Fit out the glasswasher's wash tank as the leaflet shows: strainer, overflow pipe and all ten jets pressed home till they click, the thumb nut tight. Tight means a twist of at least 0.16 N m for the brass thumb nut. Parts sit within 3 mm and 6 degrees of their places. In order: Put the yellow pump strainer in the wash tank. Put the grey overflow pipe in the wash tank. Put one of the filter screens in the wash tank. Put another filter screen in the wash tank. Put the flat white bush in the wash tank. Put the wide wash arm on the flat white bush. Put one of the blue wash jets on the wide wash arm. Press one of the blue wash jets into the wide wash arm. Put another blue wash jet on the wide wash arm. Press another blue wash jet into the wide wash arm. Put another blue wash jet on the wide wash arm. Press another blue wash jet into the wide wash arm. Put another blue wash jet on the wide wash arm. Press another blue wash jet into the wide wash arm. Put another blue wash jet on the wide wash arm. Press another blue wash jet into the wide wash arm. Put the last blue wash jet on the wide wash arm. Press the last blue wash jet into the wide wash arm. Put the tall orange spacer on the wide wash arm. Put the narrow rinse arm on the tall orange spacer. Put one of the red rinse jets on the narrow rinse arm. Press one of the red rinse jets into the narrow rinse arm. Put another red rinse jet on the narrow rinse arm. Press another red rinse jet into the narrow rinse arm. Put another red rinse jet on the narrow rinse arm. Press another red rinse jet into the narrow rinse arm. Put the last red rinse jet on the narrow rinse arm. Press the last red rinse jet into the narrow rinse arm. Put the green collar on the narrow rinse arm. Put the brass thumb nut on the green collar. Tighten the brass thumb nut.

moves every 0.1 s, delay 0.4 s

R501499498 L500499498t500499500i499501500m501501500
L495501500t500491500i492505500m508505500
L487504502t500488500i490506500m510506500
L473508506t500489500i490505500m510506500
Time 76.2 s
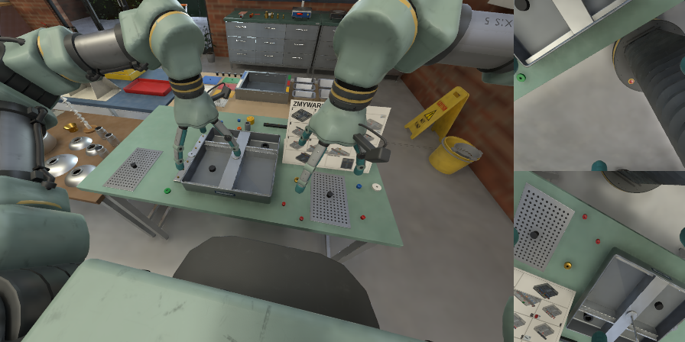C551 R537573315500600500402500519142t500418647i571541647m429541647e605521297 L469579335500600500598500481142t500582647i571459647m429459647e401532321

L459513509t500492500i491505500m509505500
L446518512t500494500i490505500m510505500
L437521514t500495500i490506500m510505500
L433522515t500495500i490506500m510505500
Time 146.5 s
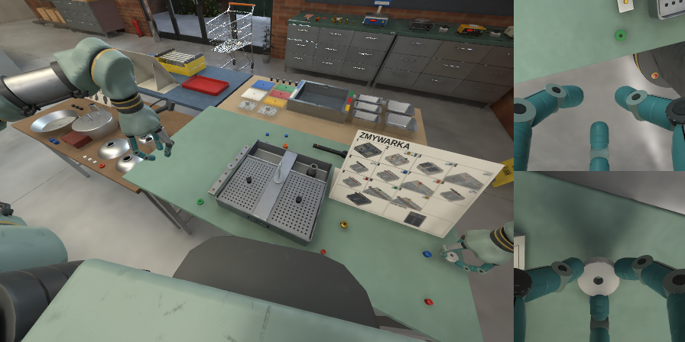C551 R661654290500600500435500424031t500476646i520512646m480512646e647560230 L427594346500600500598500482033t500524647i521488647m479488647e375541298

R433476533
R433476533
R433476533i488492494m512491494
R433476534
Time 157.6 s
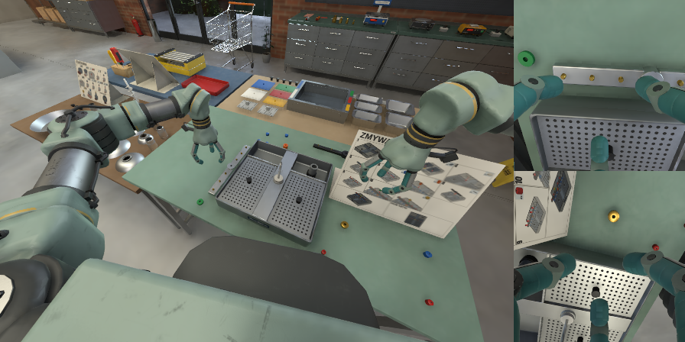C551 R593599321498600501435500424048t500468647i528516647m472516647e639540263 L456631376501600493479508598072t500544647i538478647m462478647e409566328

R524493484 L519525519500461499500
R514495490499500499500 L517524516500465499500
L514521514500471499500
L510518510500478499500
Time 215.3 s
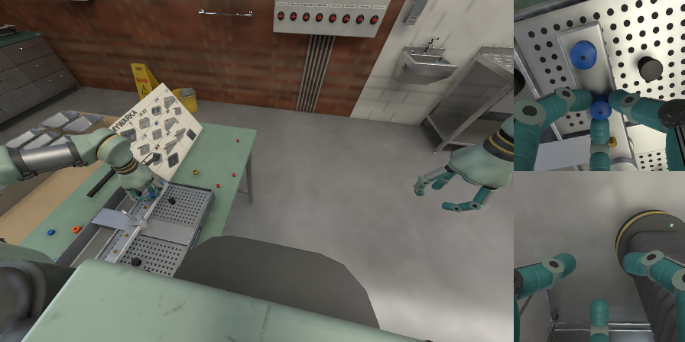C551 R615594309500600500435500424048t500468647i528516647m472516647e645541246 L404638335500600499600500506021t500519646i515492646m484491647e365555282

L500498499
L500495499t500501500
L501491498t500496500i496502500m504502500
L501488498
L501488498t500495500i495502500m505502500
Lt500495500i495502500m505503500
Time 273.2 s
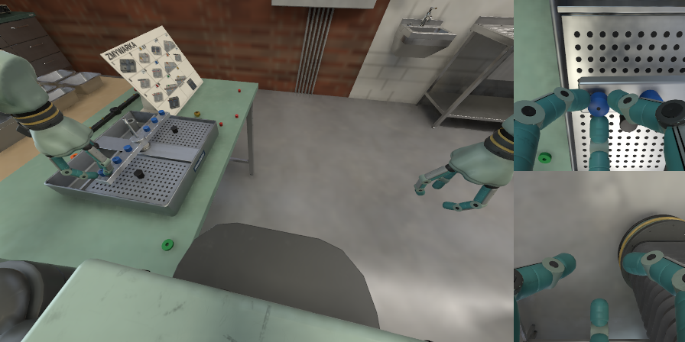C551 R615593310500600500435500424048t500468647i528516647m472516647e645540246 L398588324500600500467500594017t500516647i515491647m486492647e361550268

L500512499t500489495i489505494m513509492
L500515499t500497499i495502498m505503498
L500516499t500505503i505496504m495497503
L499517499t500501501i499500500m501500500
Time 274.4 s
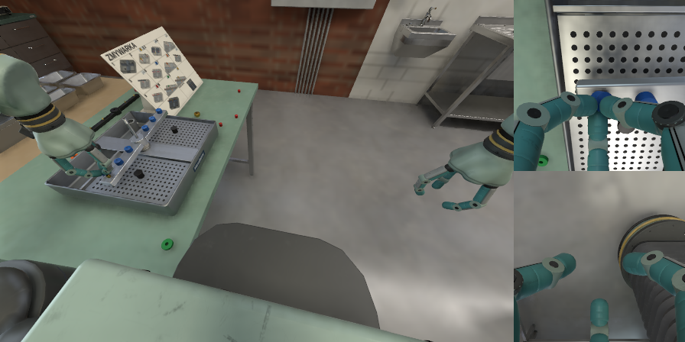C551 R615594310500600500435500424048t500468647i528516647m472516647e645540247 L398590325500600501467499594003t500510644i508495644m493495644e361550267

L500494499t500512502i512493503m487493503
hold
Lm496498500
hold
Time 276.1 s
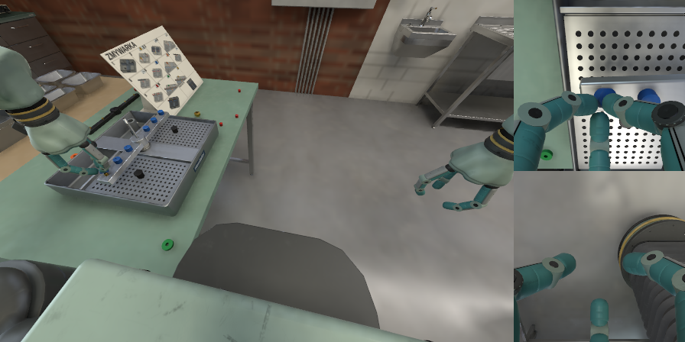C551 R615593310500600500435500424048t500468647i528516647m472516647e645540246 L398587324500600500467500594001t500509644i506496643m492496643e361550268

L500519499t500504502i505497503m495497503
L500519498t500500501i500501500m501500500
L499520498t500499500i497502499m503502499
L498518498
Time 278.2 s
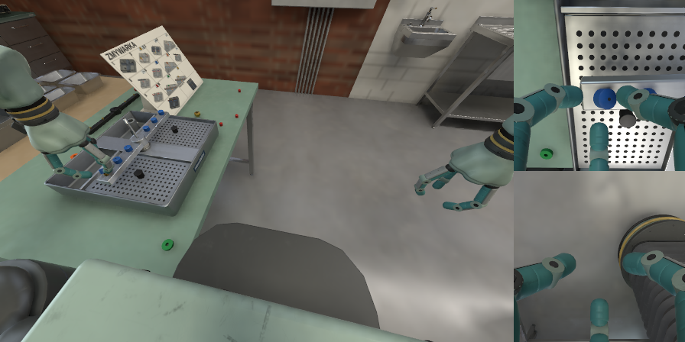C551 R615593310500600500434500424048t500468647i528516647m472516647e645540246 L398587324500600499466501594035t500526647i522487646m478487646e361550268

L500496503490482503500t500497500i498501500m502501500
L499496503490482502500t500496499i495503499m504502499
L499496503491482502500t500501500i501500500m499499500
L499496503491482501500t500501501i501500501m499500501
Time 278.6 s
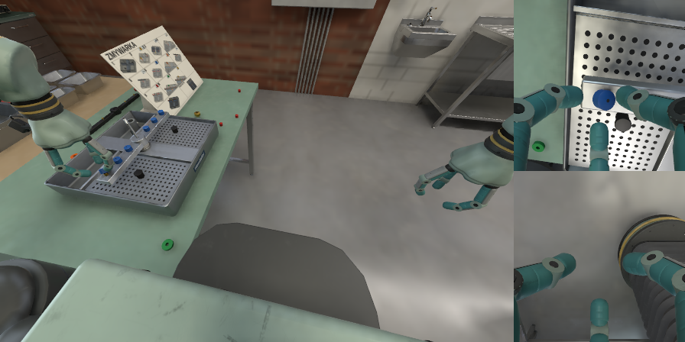C551 R615593310500600500435500424048t500468647i528516647m472516647e645540246 L397586325498599489449508586030t500523646i520489646m480489646e363550274

L499496503491482501500i502499501
L498497503490482500500
L498498503490482500500
L498499503490482499500
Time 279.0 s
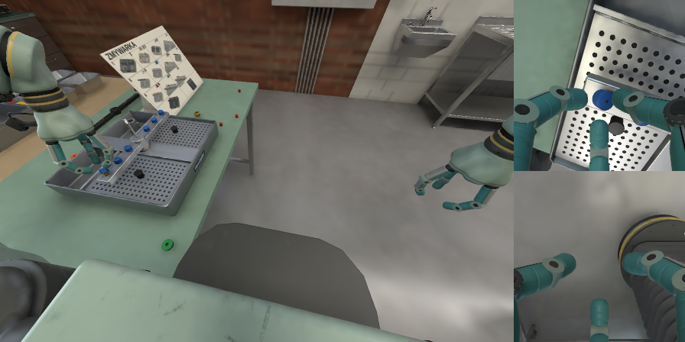C551 R615593309500600500435500424048t500468647i528516647m472516647e645540246 L397585326499598479434515573029t500523647i519489646m480489646e364549279

L498500503490482499500
L498501503490482499500
L498501503490482498500
L498501502491482498500
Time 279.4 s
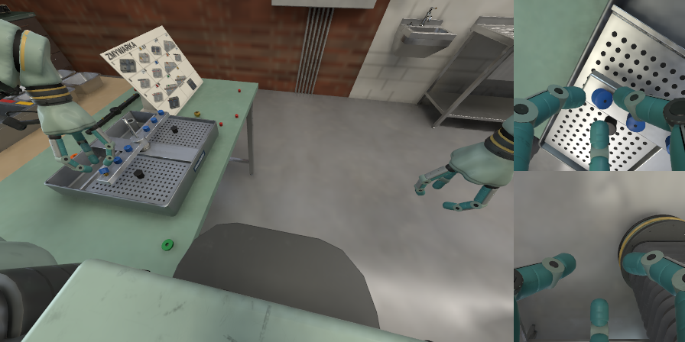C551 R615593309500600500435500424048t500468647i528516647m472516647e645540246 L397584326504595470423522560030t500523647i520489647m480489647e366547282

L498501502491482497500
L498501502491482497500
L498501502491483496500e503496505
L498500502494487497500
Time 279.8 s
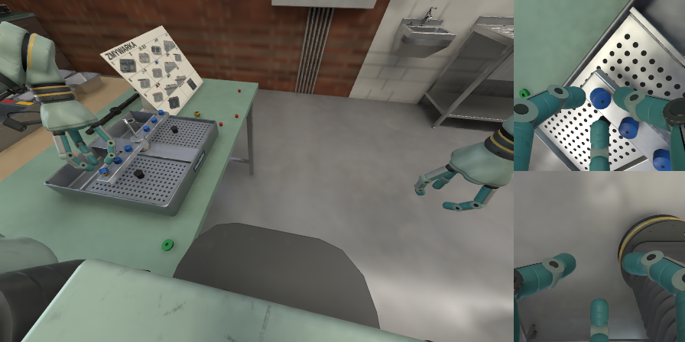C551 R615593309500600500435500424048t500468647i528516647m472516647e645540246 L396585327512592462414529541030t500523647i520489647m480489647e367545284

hold
hold
hold
hold
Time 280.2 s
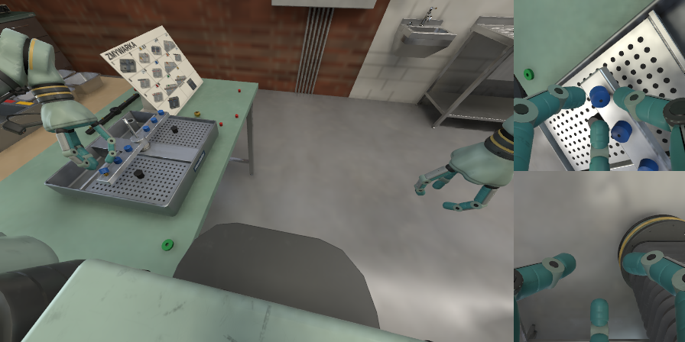C551 R615593309500600500435500424048t500468647i528516647m472516647e645541246 L396586328523587456409535521030t500523647i520489647m480489647e367545286

hold
L501503496
L503507494
L503510493
L504510493500499500500
L503508494
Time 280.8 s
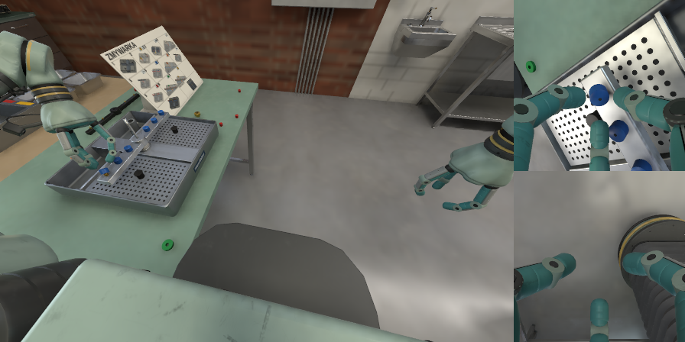C551 R615594309500600500435500424048t500468647i528516647m472516647e645541246 L396586328524587457409536519030t500523647i520489647m480489647e367545285

L502506495t500494500i496502500m504502500
L502504496i495502500m505503500
L501502497t500494500i495502500m505503500
Lt500494500i495503500m505503500
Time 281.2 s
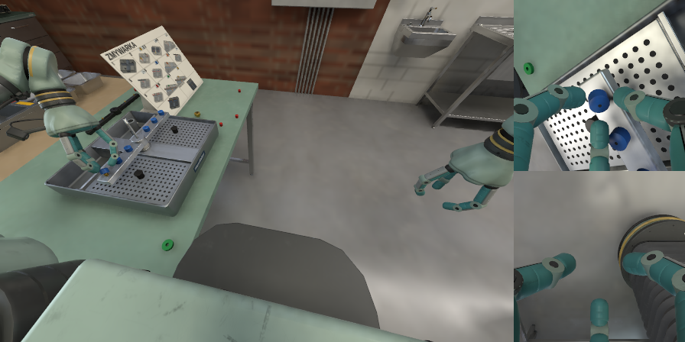C551 R615594309500600500435500424048t500468647i528516647m472516647e645541246 L397589327525587457408535519030t500523647i520489647m480489647e367547284

Lt500494500i495503500m505503500
Lt500498499i499501499m502501499
Lt500495497i494504496m507504496
Lt500492495i489507493m512506493
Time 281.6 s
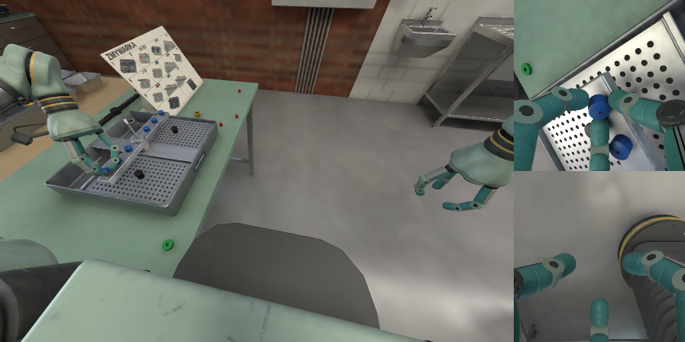C551 R615594309500600500435500424048t500468647i528516647m472516647e645541246 L397591326525587457408535519019t500516647i515491647m485491647e366548283

L500499499t500489494i487508492m514507492
Lt500490495i488508493m513507493
hold
hold
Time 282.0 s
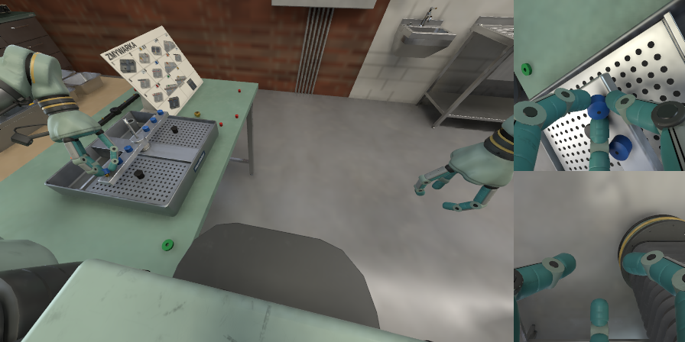C551 R615594309500600500435500424048t500468647i528516647m472516647e645541246 L397591326525587457408535519016t500515647i514491646m486492647e366548283

L500497500t500489495i486508492m514509492
L500495500i485508492
L499492502
L499489502500500501500t500489494m515508491
L499489500505497503500
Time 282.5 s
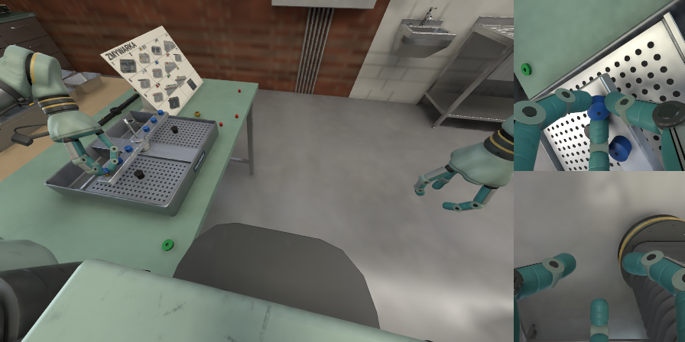C551 R615594309500600500435500424048t500468647i528516647m472516647e645541246 L397591326525587457408535519015t500514646i514492646m486492646e366548283

L501489497510495506500
L502490494514492509500
L503490492516491510500
L504491492516490511500
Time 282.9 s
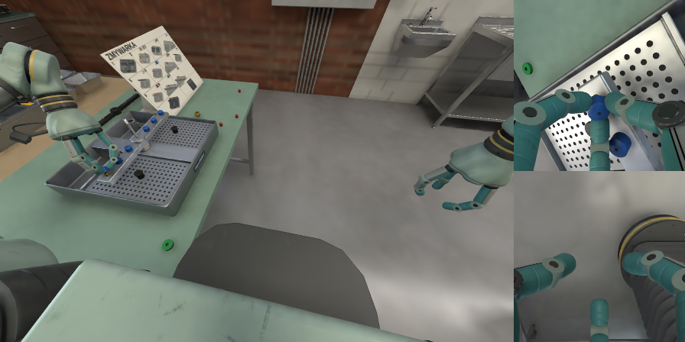C551 R615594309500600500435500424048t500468647i528516647m472516647e645541246 L397588327524587457408535519014t500514646i513491646m486492646e367547284

L504491492516490511500
L504491493516490512500
L504491493516490512500
L504491493516490512500i486510492m515508492
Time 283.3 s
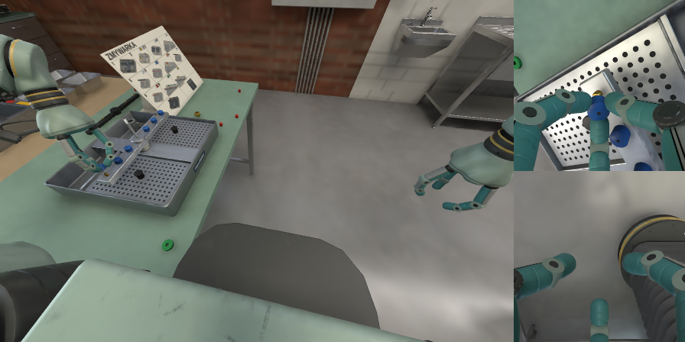C551 R615594309500600500435500424048t500468647i528516647m472516647e645541246 L397586326518595473404523515014t500514646i513491646m487492646e364548277

L504492493515490512500
L503494494511493509500
hold
hold
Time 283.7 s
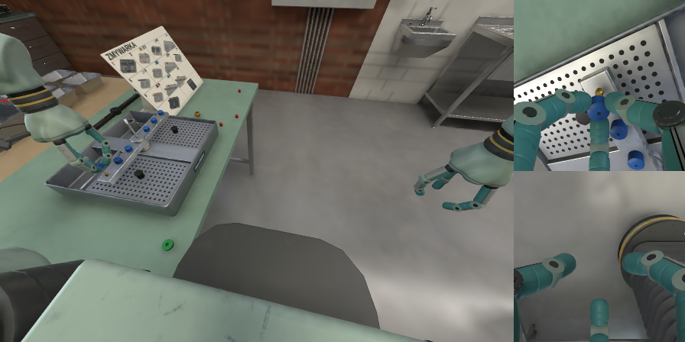C551 R615594310500600500435500424048t500468647i528516647m472516647e645541246 L398584325509599488401510508014t500514646i513491646m487492646e362550272

hold
hold
L500504498501500502500
L501510498503500503500
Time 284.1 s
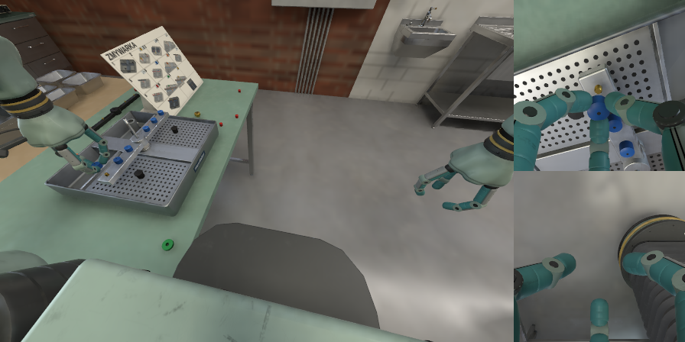C551 R615594310500600500435500424048t500468647i528516647m472516647e645541246 L399583324500600500400500502015t500514646i514492646m487492646e361550270

L501516498504500505500
L501518498504500505500
L501516498504500504500
L501513498503500503500t500489495
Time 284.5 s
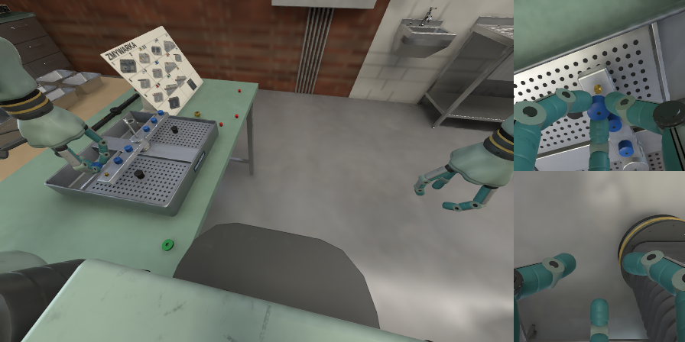C551 R615594310500600500435500424048t500468647i528516647m472516647e645541246 L399584323499600501400499501015t500514646i514492646m487492646e361550269

L501510498
L501507498
Li485508492
L500501499
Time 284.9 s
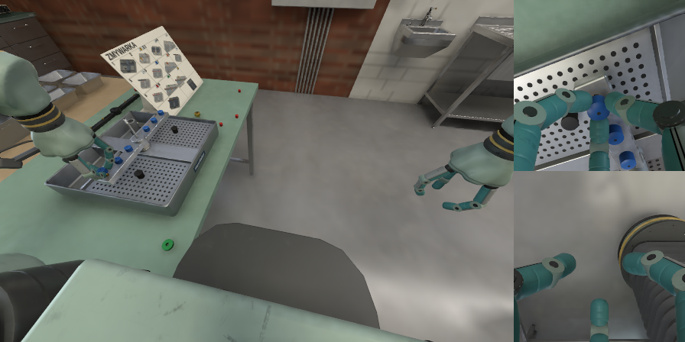C551 R615594310500600500435500424048t500468647i528516647m472516647e645541246 L399590323494600505400494501015t500514646i514492646m487492646e361552268

hold
hold
L498498499
L497498499
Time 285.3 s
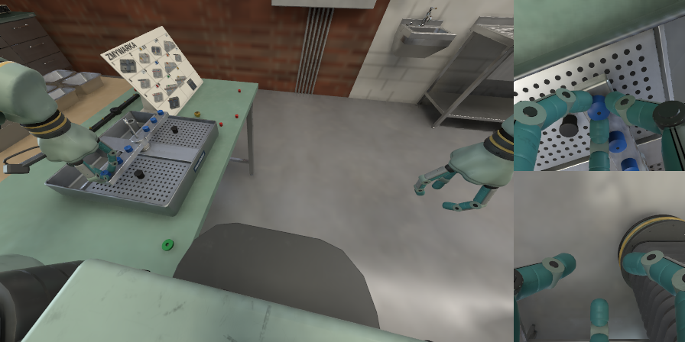C551 R615594310500600500435500424048t500468647i528516647m472516647e645541246 L399591323493600506400493501015t500514646i513492646m487492646e361552267

L495498500
L495498500t500492496i489507494m511506494
Lt500497499i496502498m504502498
Lt500501500i501500500m499500500
Lt500502500i502499500m498499500
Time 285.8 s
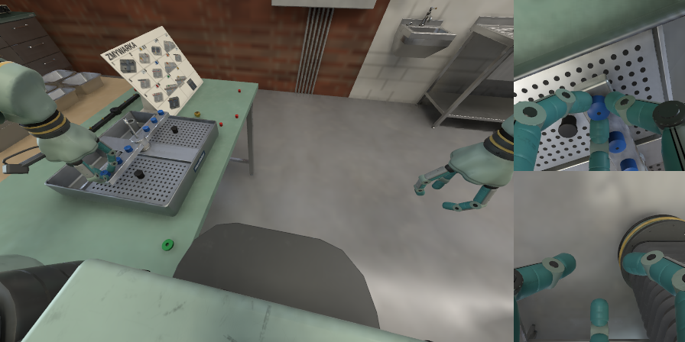C551 R615594310500600500435500424048t500468647i528516647m472516647e645541246 L398591323493600506400493501015t500514646i513492646m487492646e361552267

Lt500503500i503499500m498498500
Lt500504500i504498500m497498500
Lt500505500i505498500m497498500
hold
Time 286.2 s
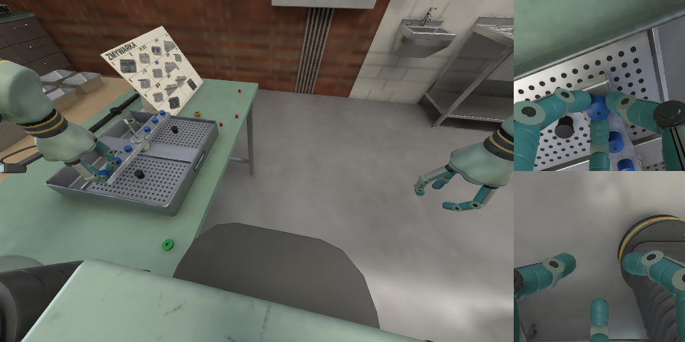C551 R615594310500600500435500424048t500468647i528516647m472516647e645541246 L397591324494600506400493501018t500516647i515491646m485492647e361552266

Li502499500
hold
hold
L500495499499500499500
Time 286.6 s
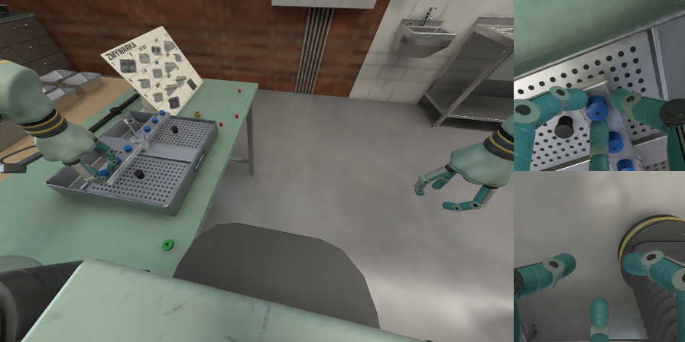C551 R615594310500600500435500424048t500468647i528516647m472516647e645541246 L397591324493600506400493501028t500522647i519489646m481489647e361552266

L500491499497500497500t500496500i497502500m504502500
L500488500495500495500t500495500i492505500
L500488500495500494500t500495500m504503500
L500490500496500495500t500495500i496502500m504503500
L500494499t500495500i497502500m504503500
L500498498t500497499i497502499m504502498
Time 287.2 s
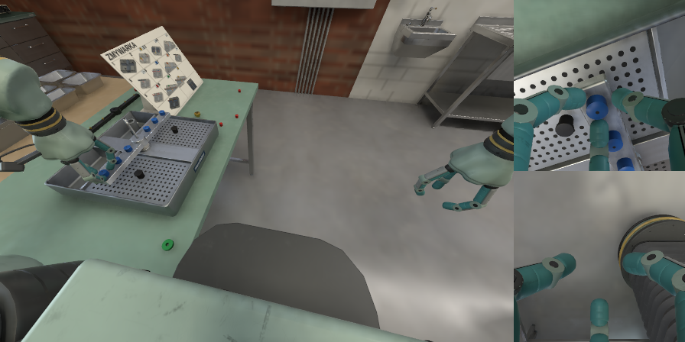C551 R615594310500600500435500424048t500468647i528516647m472516647e645541246 L397589324496600503400496501020t500518647i515491646m484491647e361552267

L500502498t500498500i498501500m502501500
L500508499t500496499i496502498m505503498
L500513499t500500501i500500501m500500501
L500515499
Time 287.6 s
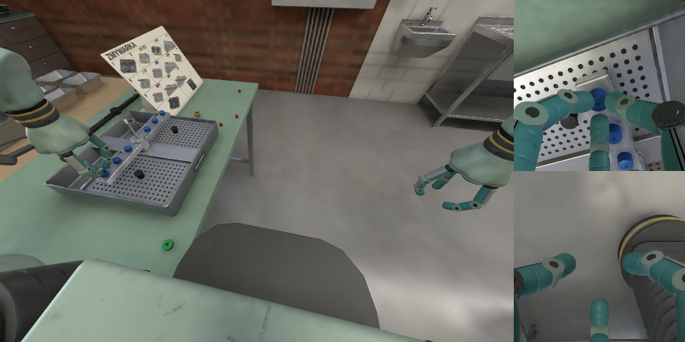C551 R615594310500600500435500424048t500468647i528516647m472516647e645541246 L398587324500600500400500501011t500513646i511493646m488493646e361551268

L500515499
L500512498
hold
L499504499t500501500i501498501m499498502
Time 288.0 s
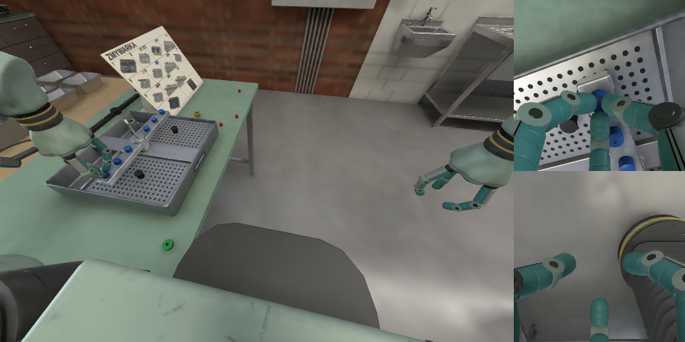C551 R615594310500600500435500424048t500468647i528516647m472516647e645541246 L398590324500600500400500501007t500511646i510494646m490495646e361552267

L498498499
L498493499m499497502
L498489499t500506500i505496501m494495502
L499487499t500516500i514491500m485490501
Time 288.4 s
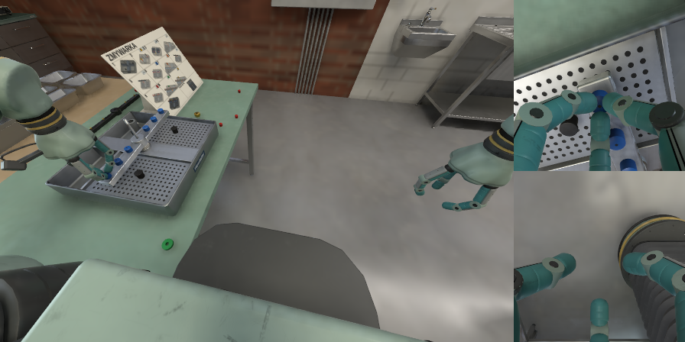C551 R615594310500600500435500424048t500468647i528516647m472516647e645541247 L397591324500600501400500501008t500512646i510495646m490495645e360552267

L500487499t500513500m485491501
Lt500508500i508496500m492496500
Lt500501500i502499500
L500497499i499501500m501502499
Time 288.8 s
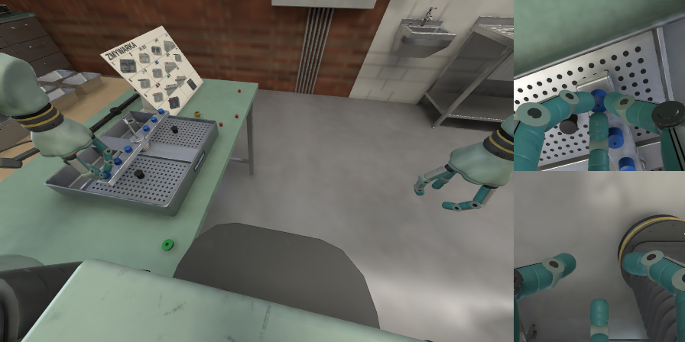C551 R615594310500600500435500424048t500468647i528516647m472516647e645541246 L398589324500600500400500501020t500518646i515491647m485491647e361551267

hold
hold
hold
L496492501t500503500i503498500m497498500
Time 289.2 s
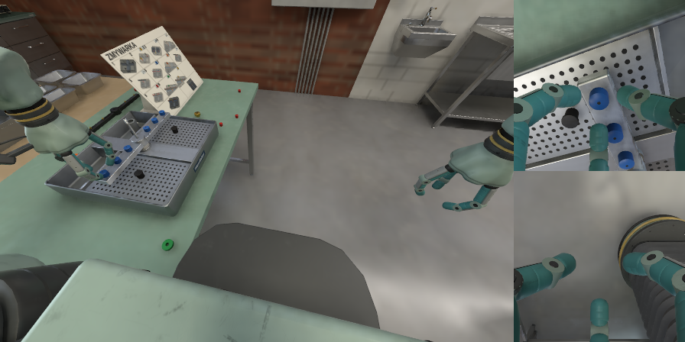C551 R615594310500600500435500424048t500468647i528516647m472516647e645541246 L398587324500600500400500501036t500526646i522487647m477487647e361551268

L490486505500501500500
L477485512500502500500
L464490519500503500500m499499500
L452499526500504500500i501500500
L444506530500505500500
L440511532500505501500
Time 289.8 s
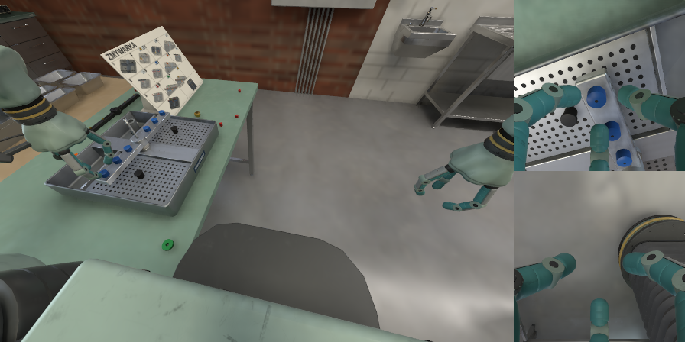C551 R615594310500600500435500424048t500468647i528516647m472516647e645541246 L395584325500600500400500502041t500528646i524485647m475486647e361551269

L438514532500505501500
L438515533501505501500
L438515533501505501500
L438515533501505501500
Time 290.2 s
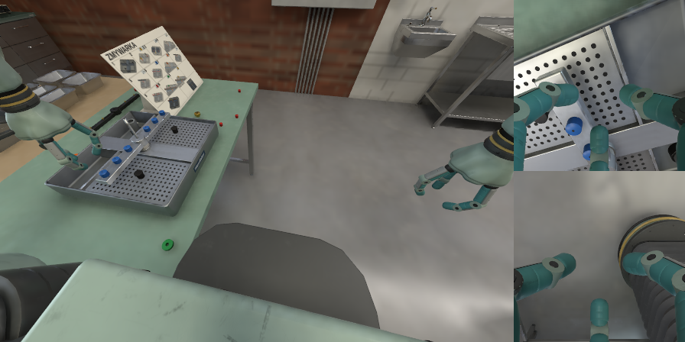C551 R615594310500600500435500424048t500468647i528516647m472516647e645541246 L380585334501600499400501507042t500529646i525485647m475485647e362550270

L438516533501505501500e514493535
L442518531501505501500e516492539
L447519529501505501500
L455519524
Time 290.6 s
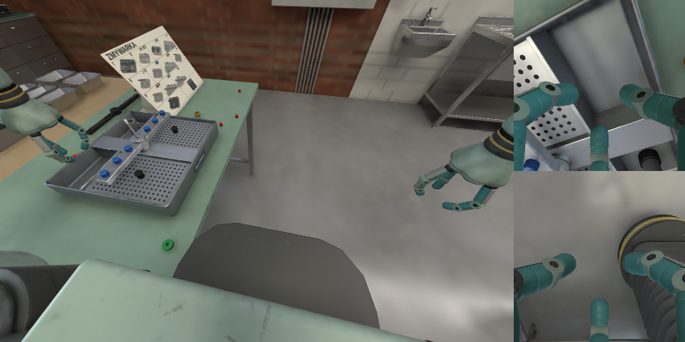C551 R615594310500600500435500424048t500468647i528516647m472516647e645541246 L361590344501600499401501512042t500529646i525485647m475485647e363549276

L464519519501503502500
L474517514
L482513509
L490508505
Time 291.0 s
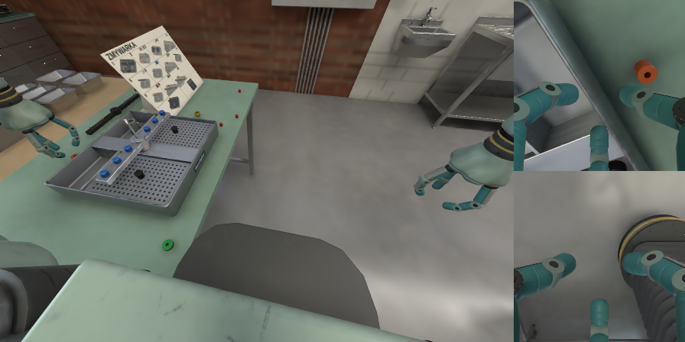C551 R615593309500600500434500424048t500468647i528516647m472516647e645541246 L345596353501600499401501517042t500529646i525485647m475485647e369547288

hold
hold
hold
hold
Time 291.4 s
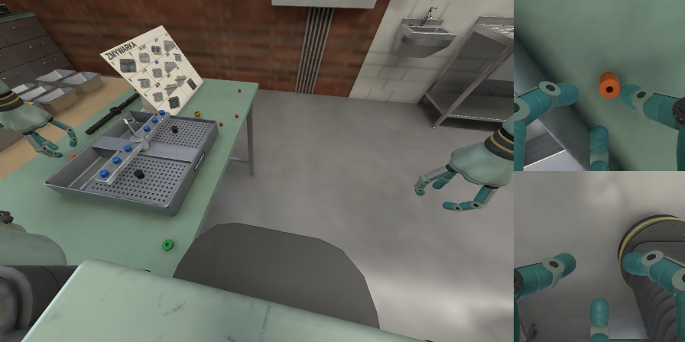C551 R615593309500600500435500424048t500468647i528516647m472516647e645540246 L337601357500600500402500518042t500529646i525485647m475485647e373547296

hold
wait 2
L501497498
hold
hold
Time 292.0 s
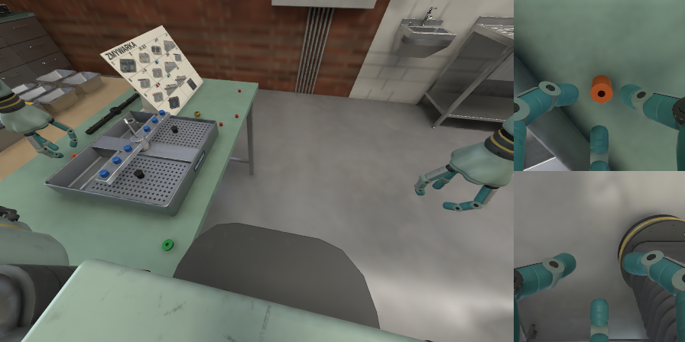C551 R615593309500600500434500424048t500468647i528516647m472516647e645540246 L337601357500600500402500518042t500529646i525485647m475485647e374548297

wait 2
L502503500
L503509502
L503518503
L503523504
L502524503500500499500
L502521502
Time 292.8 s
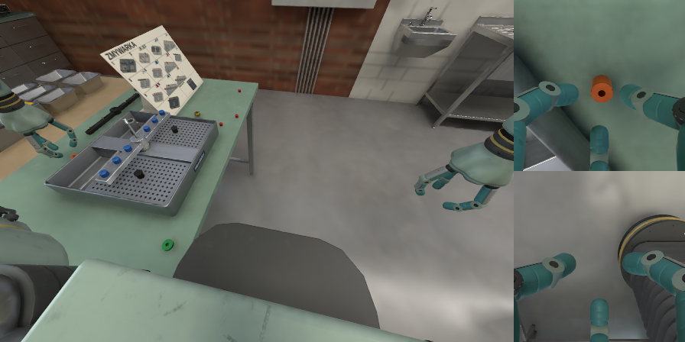C551 R615593309500600500435500424048t500468647i528516647m472516647e645540246 L337602357500600500402500518042t500529646i525485647m475485647e373548297

L501516501
L501512500t500496500i496502500m504502500
L501507499t500495500m504503500
L501505498i496503500m504503500
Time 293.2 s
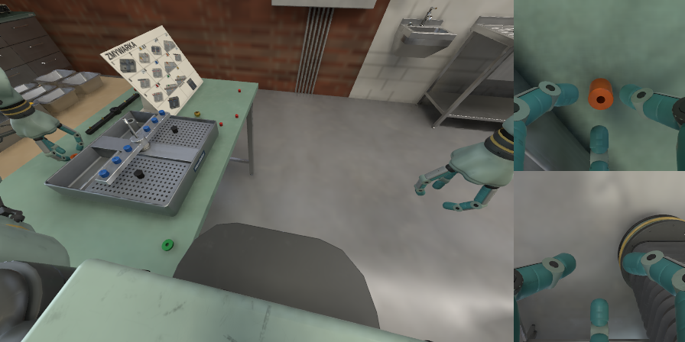C551 R615593309500600500435500424048t500468647i528516647m472516647e645540246 L337609358500600500402500518042t500529646i525485647m475485647e375551299

Lt500495500i495503500m504503500
Lt500495500m505502500
Lt500495500i495502500m505502500
Lt500495500i495503500m505502500
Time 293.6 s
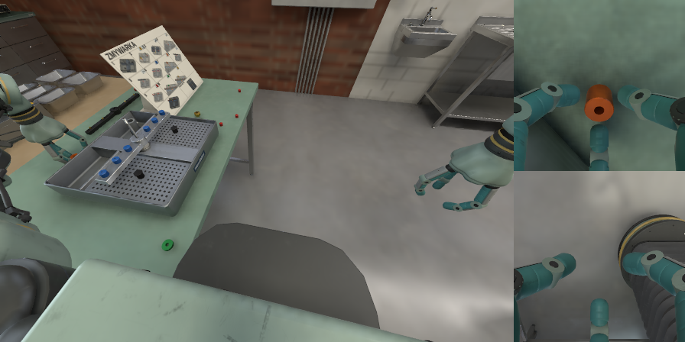C551 R615593309500600500435500424048t500468647i528516647m472516647e645540246 L338613359501600500402501518035t500525646i522487647m478487647e375553299

Lt500495500i495503500m504503500
Lt500499500i499501500m501501500
Lt500494497i491505495m509505495
Lt500488493i483510490m517509490
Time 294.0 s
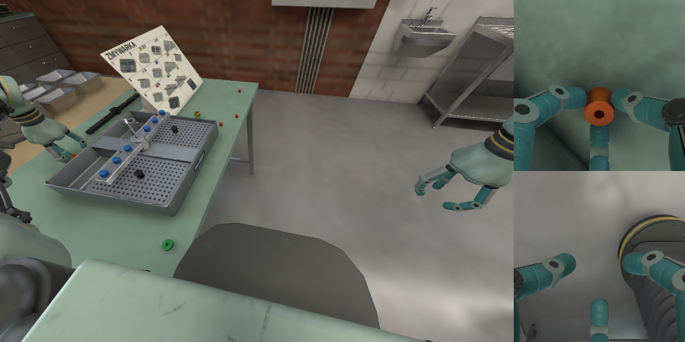C551 R615593309500600500435500424048t500468647i528516647m472516647e645540246 L338613359501600500402501518024t500519646i518490647m483490647e375553299

Lt500483491i478513486m522512486
hold
L501497499m520511488
L503489499
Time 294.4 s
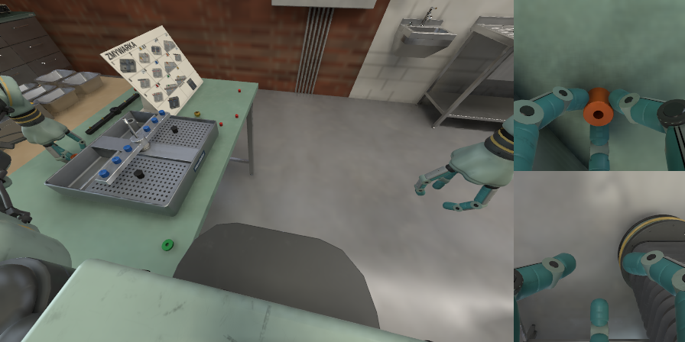C551 R615593309500600500434500424048t500468647i528516647m472516647e645540246 L338613359501600500402501518020t500517646i516491647m485491646e375553299

L505479499
L513466499
L522456498
L532449499
